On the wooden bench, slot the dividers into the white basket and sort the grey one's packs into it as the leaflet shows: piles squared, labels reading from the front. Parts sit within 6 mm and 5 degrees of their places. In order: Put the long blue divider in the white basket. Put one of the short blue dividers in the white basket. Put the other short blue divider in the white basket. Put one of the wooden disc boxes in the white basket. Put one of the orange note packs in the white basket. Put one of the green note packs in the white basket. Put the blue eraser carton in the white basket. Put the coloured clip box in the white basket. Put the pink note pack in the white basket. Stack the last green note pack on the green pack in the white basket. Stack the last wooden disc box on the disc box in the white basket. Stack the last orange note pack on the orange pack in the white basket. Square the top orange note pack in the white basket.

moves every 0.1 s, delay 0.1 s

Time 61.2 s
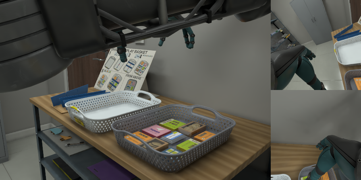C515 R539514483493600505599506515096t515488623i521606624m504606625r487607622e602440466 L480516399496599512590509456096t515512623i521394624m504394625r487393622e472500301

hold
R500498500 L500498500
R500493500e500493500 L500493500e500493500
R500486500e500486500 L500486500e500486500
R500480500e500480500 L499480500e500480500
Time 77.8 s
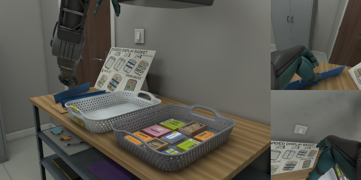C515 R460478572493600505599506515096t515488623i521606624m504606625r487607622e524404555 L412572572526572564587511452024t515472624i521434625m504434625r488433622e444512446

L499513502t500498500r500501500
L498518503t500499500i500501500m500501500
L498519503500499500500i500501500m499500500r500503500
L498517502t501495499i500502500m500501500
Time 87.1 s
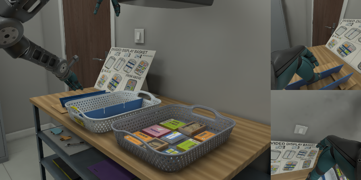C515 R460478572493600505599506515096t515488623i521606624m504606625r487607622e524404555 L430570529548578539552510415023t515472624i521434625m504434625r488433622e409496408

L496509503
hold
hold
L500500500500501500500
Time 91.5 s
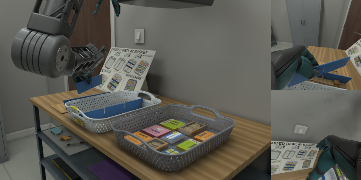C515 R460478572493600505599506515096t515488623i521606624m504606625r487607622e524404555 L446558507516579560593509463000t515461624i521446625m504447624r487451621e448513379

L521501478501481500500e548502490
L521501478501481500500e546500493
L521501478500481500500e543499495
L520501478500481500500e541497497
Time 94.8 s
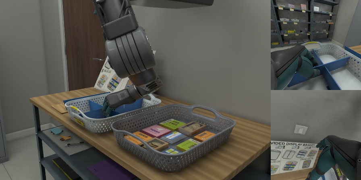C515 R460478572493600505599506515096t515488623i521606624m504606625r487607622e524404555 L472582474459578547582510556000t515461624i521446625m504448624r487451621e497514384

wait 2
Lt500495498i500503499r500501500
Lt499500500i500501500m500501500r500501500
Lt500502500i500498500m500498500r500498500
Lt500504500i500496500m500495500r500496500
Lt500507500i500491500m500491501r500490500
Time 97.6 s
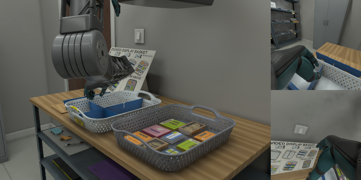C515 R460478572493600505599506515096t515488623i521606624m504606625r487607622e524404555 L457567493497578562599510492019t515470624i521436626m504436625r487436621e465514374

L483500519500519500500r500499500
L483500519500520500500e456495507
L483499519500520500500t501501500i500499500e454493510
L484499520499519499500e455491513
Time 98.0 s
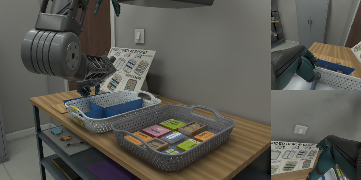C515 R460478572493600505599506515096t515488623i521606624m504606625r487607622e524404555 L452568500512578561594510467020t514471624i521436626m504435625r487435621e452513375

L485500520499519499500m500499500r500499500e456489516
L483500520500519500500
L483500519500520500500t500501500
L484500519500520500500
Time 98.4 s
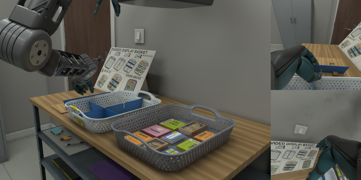C515 R460478572493600505599506515096t515488623i521606624m504606625r487607622e524404555 L445568510531579554579510439022t515472624i521435626m504434625r487434621e429507384

L483501520499519500500i500499500
L485503519499518499500
L486505517500516499500
L489508512500511500500
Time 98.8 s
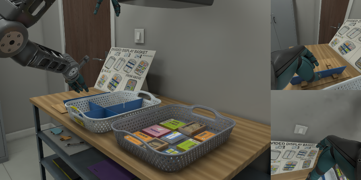C515 R460478572493600505599506515096t515488623i521606624m504606625r487607622e524404555 L439568517543579544562510422023t515472624i521434626m504434625r487434621e416500393

L493510507500507500500
L498507503500504500500
L499503501
hold
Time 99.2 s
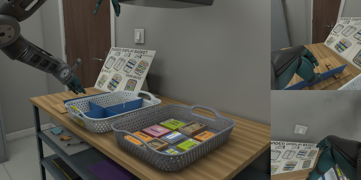C515 R460478572493600505599506515096t515488623i521606624m504606625r487607622e524404555 L436571520548579539551510415023t515472624i521434626m504434625r487434621e410496401

hold
L501506500
L501512500t500499500i500502500r500501500
L502516499i500501500m500501500
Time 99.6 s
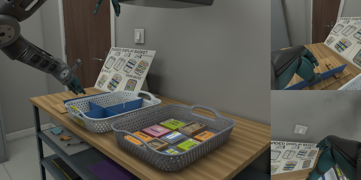C515 R460478572493600505599506515096t515488623i521606624m504606625r487607622e524404555 L436572520548579538551510415023t515472624i521434626m504434625r487434621e410497401

L501518499i500501500r500502500
L501516499t500495499i500503499m500502500
L501513500t500498500i500502500m500502500r500502500
L500510500t500497499i500503499
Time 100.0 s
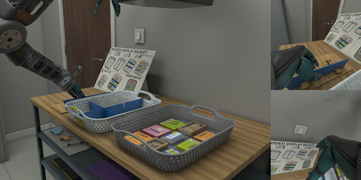C515 R460478572493600505599506515096t515488623i521606624m504606625r487607622e524404555 L437580520549579538551510415018t515469624i521436625m504436625r487436621e414501402

L499507500t500502500i500499500
Lt500497499i500502499m500501499
L500501500t500493498i500504499m500502499
L500501500t500498501i500503501m500504501r500504500
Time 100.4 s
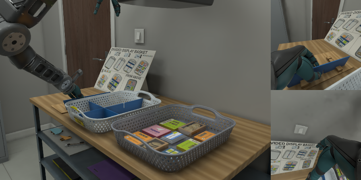C515 R460478572493600505599506515096t515488623i521606624m504606625r487607622e524404555 L437582520548579538551510415015t515468623i521438625m504437625r487437621e415502403

Lt500500501i500502501m500503501
Lt500501502i500503501m500504501r500505500
Lt500497501i500506500m500506500r500505500
Lt500496500i500506500m500506500r500505500
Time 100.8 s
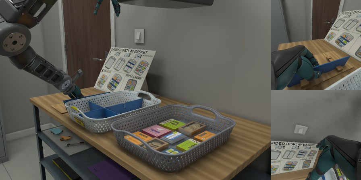C515 R460478572493600505599506515096t515488623i521606624m504606625r487607622e524404555 L437583520548579538551510415009t515466624i521442626m504442626r487441621e415502403

Lt500494500i500506500m500506500r501505500
Lt500494500i500505500m500505500r501505500
Lt500498499i500503499m500501499r500507500
Lt500494497i500505497m501501498
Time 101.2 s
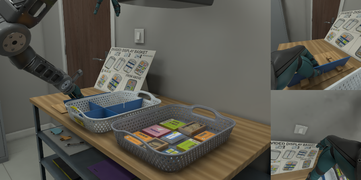C515 R460478572493600505599506515096t515488623i521606624m504606625r487607622e524404555 L437583520548579538551510415000t515462625i521447627m504448626r488448622e415502403

Lt501489495i499506497m501502498
Lt501486495i499504498
L500499500i500503498r501502499
L500491500t501487496i500503498
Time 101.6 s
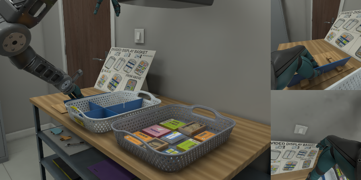C515 R460478572493600505599506515096t515488623i521606624m504606625r487607622e524404555 L437583520548579538551510415000t515463624i521449626m505449624r487452622e415502403

L500482500i500503498
L500470500i500503498r500501500
L501461500e482479493
L506457497500496500500e489485486
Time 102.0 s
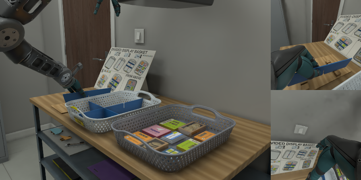C515 R460478572493600505599506515096t515488623i521606624m504606625r487607622e524404555 L437573520548579539551510415000t515463625i521450626m505449624r487452622e412499401

L513460493500490500500
L521474489500486499500
L523486488500483499500
L524495489500481500500
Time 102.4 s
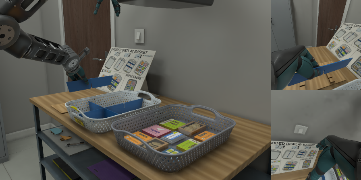C515 R460478572493600505599506515096t515488623i521606624m504606625r487607622e524404555 L444559516541579547567509426000t515463625i521450626m505449624r487452622e416500390

L524499488500481500500
L524501488500481500500e541524488
L524501488501481500500e542522491
L525500488501481500500e544520493
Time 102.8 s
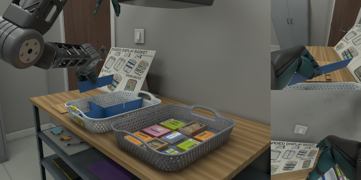C515 R460478572493600505599506515096t515488623i521606624m504606625r487607622e524404555 L452558512528579555583509445000t515463625i521450626m505449624r487452622e429508386

L526501488500481500500e545518496
L525501488500481500500e545516499
L525501489500481501500e545514501
L525500488500481501500t501488496i499503498r501503499
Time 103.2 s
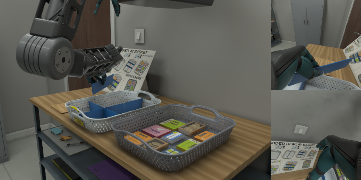C515 R460478572493600505599506515096t515488623i521606624m504606625r487607622e524404555 L462558507512579561595509470000t515463625i521450626m505449624r487452622e448516384

L525500489500481500500
L525501489500481500500
L525501489500481500500
L525501489500481500500
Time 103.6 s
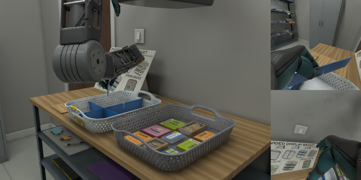C515 R460478572493600505599506515096t515488623i521606624m504606625r487607622e524404555 L473558502492579561600509501000t515463625i520449626m505450624r488453622e472520386

L524501489500481500500
L524500489500481500500e535499513
L525500489500481500500
L524502489500481500500
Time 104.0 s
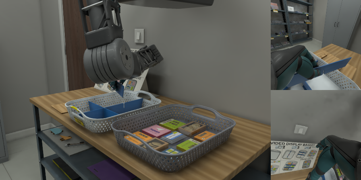C515 R460478572493600505599506515096t515488623i521606624m504606625r487607622e524404555 L481558498477578558596509526000t515463625i520449626m505450624r488453622e484520390

L524505490500482500500
L522511491500483500500e522497519
L519517492500485500500e511501522
L511520495500490500500e499504519
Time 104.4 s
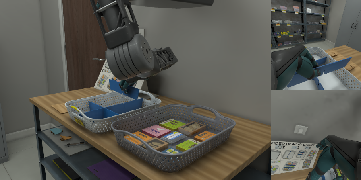C515 R461478572493600505599506515096t515488623i521606624m504606625r487607622e524404555 L491562493463578550586509550000t515463625i520449626m505450624r488453622e497518397

L505519497499495500500e493505514
L501512499e493503508
hold
hold
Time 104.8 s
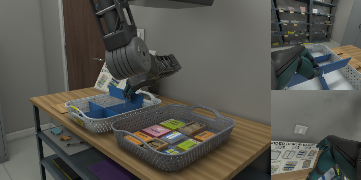C515 R460478572493600505599506515096t515488623i521606624m504606625r487607622e524404555 L493568492459578547583510556000t515463625i520449626m505450624r488453622e495520404

hold
L498502499501499498500i500502498m500501499r500501499
L497505498503498498500e492502499
L498507498e489504502
L498507500501500499500e490504504
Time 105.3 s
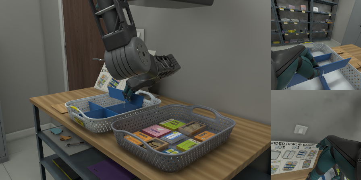C515 R460478572493600505599506515096t515488623i521606624m504606625r487607622e524404555 L492569492460578548582507557000t515463625i520449626m505450624r488452622e493520404

L500508500e493503504
L499509500e493502505
L500510500e493502506
L500511500e494502507
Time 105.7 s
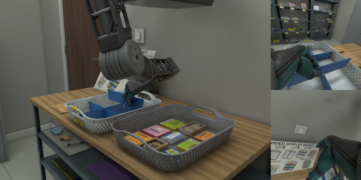C515 R460478572493600505599506515096t515488623i521606624m504606625r487607622e524404555 L492573492461578549582506557000t515463625i520449626m505450624r488452621e489521406

L500513500e494502507
L500513500e494502507
L500513500e495502507
L500513500e495502507
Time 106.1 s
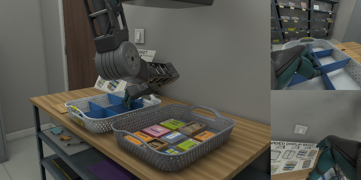C515 R460478572493600505599506515096t515488623i521606624m504606625r487607622e524404555 L492578492461578549582506557000t515463625i520449626m505450624r488452621e487522409

L500511500e495501507
L500509500e495501507
hold
hold
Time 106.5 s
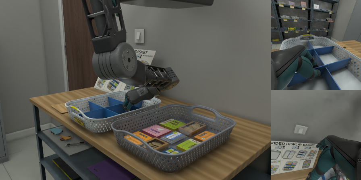C515 R460478572493600505599506515096t515488623i521606624m504606625r487607622e524404555 L492583492461578549582506557000t515463625i520449626m505450624r488452621e485523411

L499501500
hold
Lt501491497i500502499r500501500
Lt500497499i500501500r500501500
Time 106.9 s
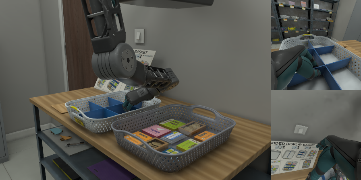C515 R460478572493600505599506515096t515488623i521606624m504606625r487607622e524404555 L492583492461578549582506557000t515463625i520449626m505450624r488452622e485523411

Lt500501500i500499501m500499500r500499500
Lt500503500i500496501m500496500r500496500
Lt500505500i500491502m500494500
Lt500508500i500486501m500491501r500488500
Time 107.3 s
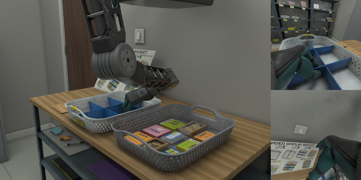C515 R460478572493600505599506515096t515488623i521606624m504606625r487607622e524404555 L492583492461578548582506557005t515467625i520448626m504446624r488449622e485523411

Lt500505500i500492499m500492502r500489500
Lt500500499i500494498r500490500
Lt500497500i500498499
hold
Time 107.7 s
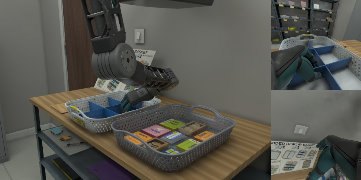C515 R460478572493600505599506515096t515488623i521606624m504606625r487607622e524404555 L492583492461578549582506557017t515470624i520438625m504439626r487438622e485523411

hold
hold
hold
L500494500
L500487500i501501500
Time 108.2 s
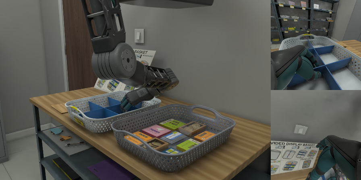C515 R460478572493600505599506515096t515488623i521606624m504606625r487607622e524404555 L492583492461578549582506557016t515469625i520437626m504438626r487437622e485523411

L499479498e502499491
L497475497e506498485
L493475493e509497477
L488478489e509496473
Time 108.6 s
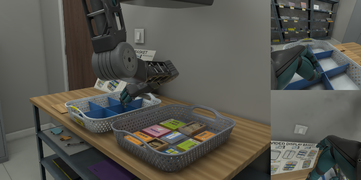C515 R460478572493600505599506515096t515488623i521606624m504606625r487607622e524404555 L491574491461578548582505557015t515469625i521438626m504438626r487437622e486522407

L488483489e506495477
L491488492e504496485
L495494497
hold
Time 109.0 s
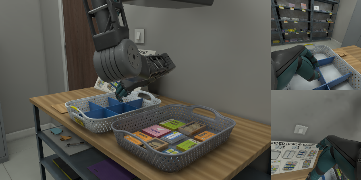C515 R460478572493600505599506515096t515488623i521606624m504606625r487607622e524404555 L486567487461578548582506557015t515469625i521438626m504438626r487437622e489520398

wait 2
Li500499500
Lt499505500i499493501m500503497r500501499
Lt499518502i498479502m500514485r501511492
Lt500531501i496466500m501520466r502520475
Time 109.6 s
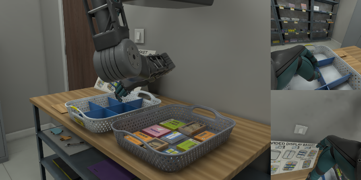C515 R460478572493600505599506515096t515488623i521606624m504606625r487607622e524404555 L486567487461578548582506557019t515471625i521434626m504441623r488438621e489520397

Lt501536498i495466497m502513458r502522457
Lt501527496i496477496m501504470r502511457
Lm500500486r500502472
Lm500500495r500500491
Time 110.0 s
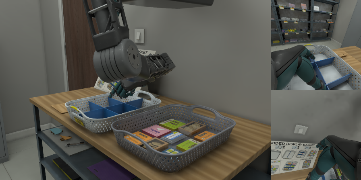C515 R460478572493600505599506515096t515488623i521606624m504606625r487607622e524404555 L486567487461578548582506557064t515507624i516397625m506458581r490462578e489520397

Lm500499496r500499496
hold
hold
L504500497499502500500t500499501i500499500e503498494
L510500493497506499500t500498501i500501500e505496489
